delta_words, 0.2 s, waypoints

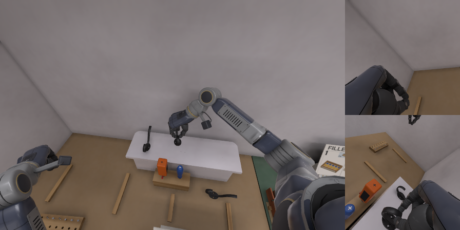R 22 534 396, 0 100 0, -100 0 -4, 2, tips 15 34 124, 16 56 126, 7 45 63, -10 42 56, -22 42 51. L -415 491 245, -13 97 22, 50 26 -82, 0, tips 15 -40 123, 18 -52 125, 7 -43 68, -10 -41 61, -21 -40 55. Base. Camera 1708, 0 71 70, 100 0 0

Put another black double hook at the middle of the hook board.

R right 4 down 79 away 5 cw 10 close 2t502514495i503486495m500500500r500500500l501498501 L right 0t500497499i500504499m500500500r501501500l501501501 B500500500
